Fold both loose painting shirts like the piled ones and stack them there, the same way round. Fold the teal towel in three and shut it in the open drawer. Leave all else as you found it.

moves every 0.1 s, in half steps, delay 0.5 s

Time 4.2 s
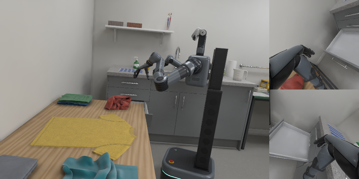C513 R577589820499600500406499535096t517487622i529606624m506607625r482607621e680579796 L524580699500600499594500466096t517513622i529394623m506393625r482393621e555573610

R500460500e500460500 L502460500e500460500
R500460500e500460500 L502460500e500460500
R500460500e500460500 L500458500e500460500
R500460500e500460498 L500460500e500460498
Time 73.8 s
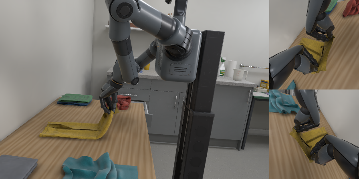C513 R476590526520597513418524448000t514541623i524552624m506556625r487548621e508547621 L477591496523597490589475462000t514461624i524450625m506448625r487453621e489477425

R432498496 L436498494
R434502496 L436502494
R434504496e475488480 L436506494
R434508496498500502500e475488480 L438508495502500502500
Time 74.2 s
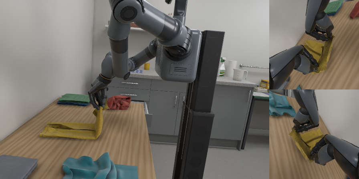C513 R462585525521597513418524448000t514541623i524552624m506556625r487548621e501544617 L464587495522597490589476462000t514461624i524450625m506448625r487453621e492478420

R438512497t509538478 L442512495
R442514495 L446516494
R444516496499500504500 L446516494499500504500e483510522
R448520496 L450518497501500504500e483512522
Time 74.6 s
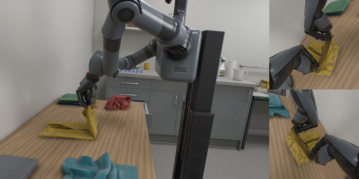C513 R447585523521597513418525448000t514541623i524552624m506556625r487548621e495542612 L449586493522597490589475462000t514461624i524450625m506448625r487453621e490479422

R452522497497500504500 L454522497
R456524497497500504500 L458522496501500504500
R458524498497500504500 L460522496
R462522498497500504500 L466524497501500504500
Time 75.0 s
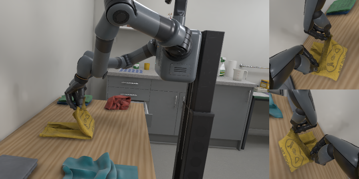C513 R433587522521597512418524448000t514541623i524552624m506556625r487548621e490540607 L437589492522597491589476462000t514461624i524450625m506448625r487453621e486480427

R468524497497500506500 L468524497501500504500
R472524500 L472524498501500504500
R474524498499500504500 L476522498501500504500
R476522498497500504500 L480522499501500504500
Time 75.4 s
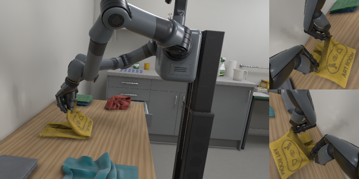C513 R422592521519598511418522447000t514541623i524552624m506556625r487548621e487540601 L426594491520598492590479461000t514461624i524450625m506448625r487453621e482484431

R480522499497500506500 L480522497503500505500
R484520500497500506500 L484520498503500505500
R486520500497500504500 L488518498501500504500
R492514501 L492512499501500504500
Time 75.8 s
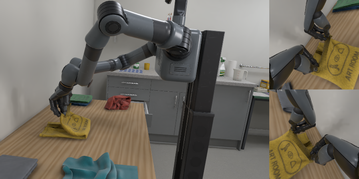C513 R414598521516598510417519447000t514541623i524552624m506556625r487548621e486541597 L419599490517598492590481461000t514461624i524450625m506448625r487453621e480489434

R498506500500500502500 L496506499
hold
hold
R500500502
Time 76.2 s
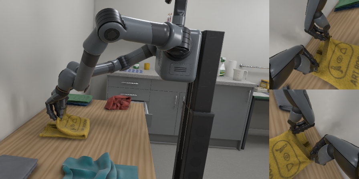C513 R409602520513599508417515446000t514541623i524552624m506556625r487548621e486542594 L414604490515599494591484461000t514461624i524450625m506448625r487453621e479495434

hold
hold
hold
hold
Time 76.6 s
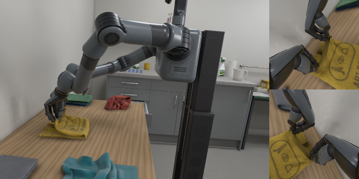C513 R408604520512599507417514446000t514541623i524552624m506556625r487548621e486543593 L413605490513599495591486461000t514461624i524450625m506448625r487453621e479497434

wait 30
R496508499 L498508500
R492516499 L494516499
R488522498 L492524501
R488526498 L490526500
R490530499 L492530499
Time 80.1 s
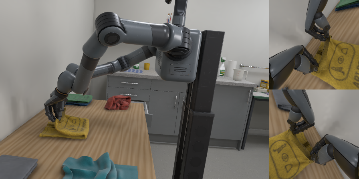C513 R408604520512599507417514446000t514541623i524552624m506556625r487548621e486543593 L413605490513599495591486461000t514461624i524450625m506447625r487453621e479497434

R492532501 L492530499e494522515
R494532499 L494530499
R496530501 L496528499
R498526500 L496524499
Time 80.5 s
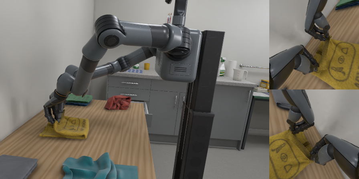C513 R407607520512599508417514446000t514541623i524552624m506556625r487548621e486543591 L412608490513599495591486461000t514460624i524450625m506447625r487453621e478500435

R498522500 L496520499
R500512500 L498510500
L500504500
hold
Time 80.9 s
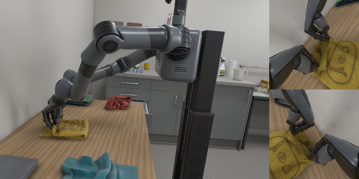C513 R405614520512599508417514446000t514541623i524552624m506556625r487548621e486545587 L410615490513599495591486460000t514460624i524450625m506447625r487453621e477505438

hold
hold
R496500499 L498500502
R494500499t507531484i499483492m500490495r500503500 L496500501t507464481i498519490m500508495r500496500
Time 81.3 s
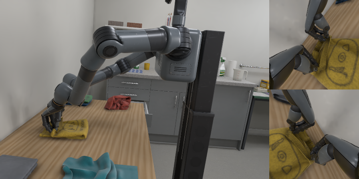C513 R404619520512599508417514446000t514541623i524552624m506556625r487548621e486546585 L410619490513599495591486460000t514460624i524450625m506447625r487453621e477509439

R494500497t504508496i500501498m500503499r499512501 L494500501t504488493i500498499m500495498r499485502
R494500497t503485501i502517500m500514499r498521501 L494500501t503514500i502483501m500484500r498477500
R494500497t503478501i502518500m500515499r498523501 L494500501t502521500i502480500m500485500
R494498497t502476502i502519501m500514500r499514499 L494500501t502524501i502479499m500485501r499491499
R494498497t500489500i501509500m500507500 L496500501t500512500i501490499m500492500r499494500
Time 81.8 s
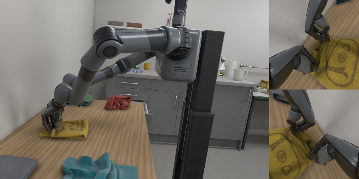C513 R404619520512599508417514446000t514541623i524552624m506556625r487548621e486546585 L409619490513599495591486460000t514460624i524450625m506447625r487453621e477509439

R494500497t500497500i500503500m500502500 L495500503t500503500i500497500
R494500497 L494500501
R494500497 L494500501i500501500
R494500497 L494498501
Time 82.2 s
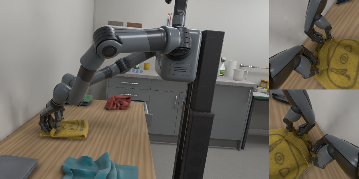C513 R403619519512599508417514446027t517526623i525568624m506570624r485571622e485545583 L408619490513599495591486461025t517474624i525432625m506432624r485431621e476509440

R494498497 L494496501
R492488499 L492490501
R490478500 L490480500
R490472500 L490474499e501486494
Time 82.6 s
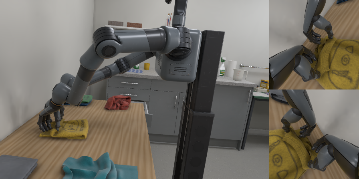C513 R402619518512599508417514446038t517519623i526574624m506574624r485573621e485545581 L407620490513599494591486460038t517481624i526426625m506426624r485426621e476509442

R492470501 L492472497
R496468501 L494472497
R502468502e495486519 L498470498
R511468506 L510470498
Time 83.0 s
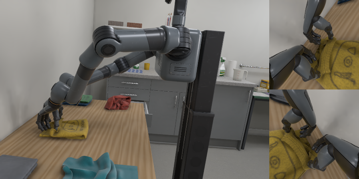C513 R400618518512599508417514446038t517519624i526574624m506574624r485573621e484544580 L405619490513599495591486461038t517480624i526427625m506426624r485426621e475508443

R523470508 L519468497
R535472509 L529468496
R543472510 L537470497
R547480509 L543476498
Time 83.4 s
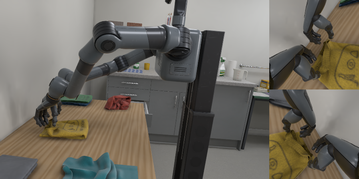C513 R398611518512599508417514447038t517519624i526574624m506574624r485573621e483542581 L403612490513599495591486460038t517480624i526427625m506426624r485426621e475504442

R545488509 L542484500
R542496506501500496500 L540494500499500496500
R538500504503500494500 L536500499
R538502504503500494500 L534500501499500494500e505488493
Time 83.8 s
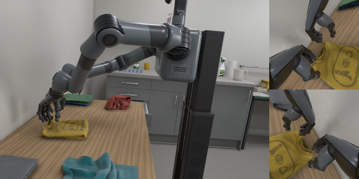C513 R403605520511599508417514446038t517519624i526574624m506574624r485573621e484541589 L407606489512599495591486461038t517480624i526427625m506426624r485426621e477499437

R538502504503500494500 L536500503497500493500e502486498
R534500501503500494500 L534500503497500495500e502488498
R532500503 L530500502499500496500
R530500502503500496500 L526500502499500496500
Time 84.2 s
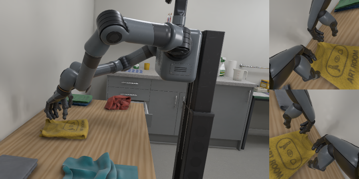C513 R413602522513599508417515447038t517519624i526574624m506574624r485573621e488543598 L417602489514599494591485461038t517480624i526427625m506426624r485426621e481496430

R524500500 L524500504499500496500
R514500498 L514500502
hold
hold
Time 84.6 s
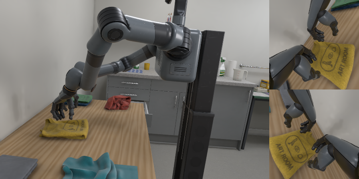C513 R421602522516598510417519447038t517519624i526574624m506574624r485573621e490544601 L425602490517598493590481461038t517480624i526427625m506426624r485426621e482494429

L500500500
R498500500t500497500i500503500m500503500r500504500 L498500500t500503500i500497500m500497500r500497500
R490500499t500492500i501508500m500509500r499509500 L490500500t500508500i501491500m500492500r499491500
R478500497t500491500i501509500m500510500r499510500 L478500499t500510500i501490500m500491500r499490500
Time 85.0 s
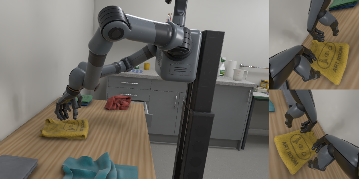C513 R426602522517598511417520447038t517519624i526574624m506574624r485573621e492545603 L429602490519598492590479461038t517480624i526427625m506426624r485426621e482493428

R470502498t500493500 L470502498
R466504495 L464504497m500497500
R462508494 L462508498
R462508494 L460510498
R460510494500500500500 L458512498
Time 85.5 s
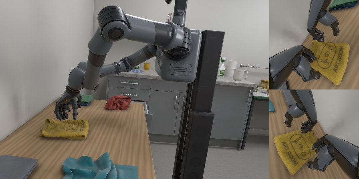C513 R425602522517598511418520447041t517518624i526576625m506575624r485576621e491545602 L428602490519598492590479461041t517482624i526425625m506424624r485425621e482493428

R460514494 L458512498e485508534
R460514494 L460514498
R462514494 L460514498500500502500e491524521
R467516493497500506500e488492474 L464518499501500504500e497538506
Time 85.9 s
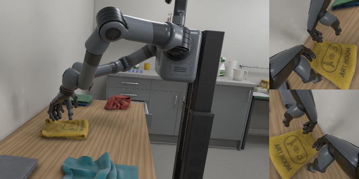C513 R418603521518598511418521447058t517510624i527583624m506584624r484584621e488544598 L420603490520598492590479461058t517490624i527416625m506416624r484416621e480494433

R469518493495500509500e495498481 L468520497503500509500
R472520496495500509500 L472520498502500510500
R478522497495500509500 L476522500504500511500
R480520497495500509500 L478522499505500509500
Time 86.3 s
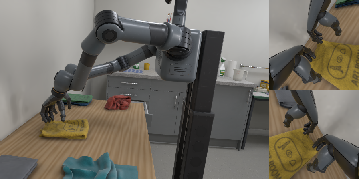C513 R409606520518598511418521447058t517510624i527583624m506584624r484584621e485542590 L411606489520598492590479461058t517491624i527416625m506416624r484416621e477496439

R484518498497500508500 L482520497503500507500
R490510499 L490510499
R498504500 L498504500502500502500
hold
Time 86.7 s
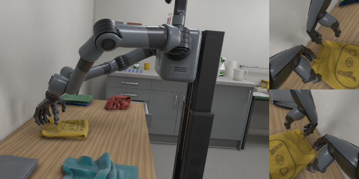C513 R403610519514599509417517447058t517510624i527583624m506584624r484584621e483542585 L404610488516598493590483461058t517491624i527416625m506416624r484416621e476503441

hold
hold
hold
R496504497 L496502499
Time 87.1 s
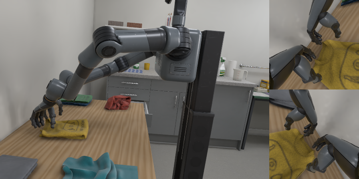C513 R398614518509599506416511446058t517510624i527583624m506584624r484584621e483543582 L400615488511599495591488460058t517491624i527416625m506416624r484416621e476509441

R491508495 L492506497
R489510494 L490512497
R488512496 L489514494
R491514495 L490516497
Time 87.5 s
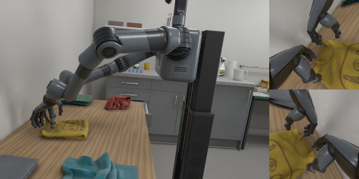C513 R398614518509599506416511446058t517510624i527583624m506584624r484584621e483543582 L400615488510599496591489460058t517491624i527416625m506416624r484416621e476509441

R492516497 L492516497
R498518498 L496518497
R500520500 L500518500
R500520500 L502520500
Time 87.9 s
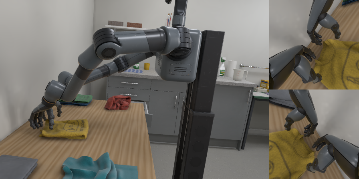C513 R397616517509599506416511446058t517510624i527583624m506584624r484584621e483542579 L398616488510599496591489460058t517491624i527416625m506416624r484416621e476510442

R500520502 L500520500
R500520500 L500518500
R500520498498500500500 L500518500
R500516500 L500516500
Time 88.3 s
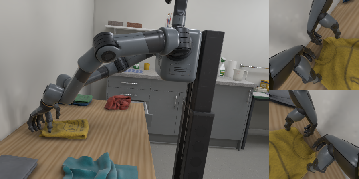C513 R395620516509599506416511446058t517510624i527583624m506584624r484584621e483542574 L397620487510599496591489460058t517491624i527416625m506416624r484416621e476513445

R500512500 L500514500
L502514500
Lm500498501
Li500497501
